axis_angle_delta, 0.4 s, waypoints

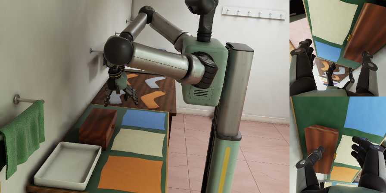R 457 -140 182, 1 1 -100, -96 -29 -1, 74, tips 0 -47 145, 23 45 146, 0 46 147, -23 45 146. L 411 28 219, -17 -29 -94, 97 12 -21, 126, tips 0 76 145, 23 -74 147, 0 -74 147, -23 -74 147. Base. Camera 208 1389 733, 6 -94 -33, -99 -9 8

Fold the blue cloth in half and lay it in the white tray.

right position: 0.0 0.1 0.0; rotation: 0.44 -0.45 -0.78 0.6; gripper: 7.4; thumb: 0.0 0.0 0.0; index: 0.0 0.0 0.0; middle: 0.0 0.0 0.0; ring: 0.0 0.0 0.0
left position: -0.5 0.5 -1.0; rotation: 0.87 -0.34 0.36 12.0
base: 0.0 0.0 0.0
